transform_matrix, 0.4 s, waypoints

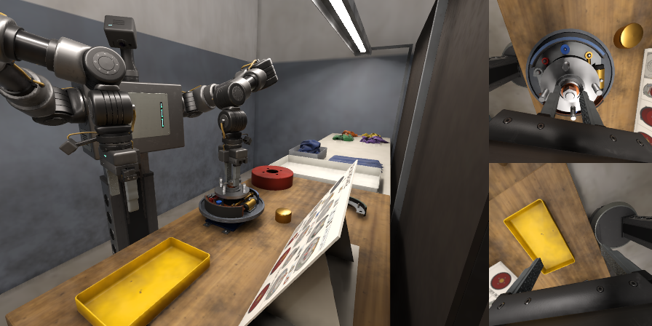R 477 -206 190, 0 0 -100, -100 0 0, 110. L 475 150 142, 0 0 -100, 99 -13 0, 36. Base. Camera 1037 -368 425, -67 69 -27, 71 70 2
right matrix: 0.003 -1.000 0.001 0.477 -1.000 -0.003 0.003 -0.206 -0.003 -0.001 -1.000 0.190; gripper: 0.110
left matrix: 0.126 0.992 -0.001 0.475 0.992 -0.126 -0.001 0.150 -0.001 0.000 -1.000 0.142; gripper: 0.036
base: 0.000 0.000 0.000

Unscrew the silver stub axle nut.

left matrix: 0.856 0.517 -0.002 0.474 0.517 -0.856 0.000 0.149 -0.002 -0.001 -1.000 0.143
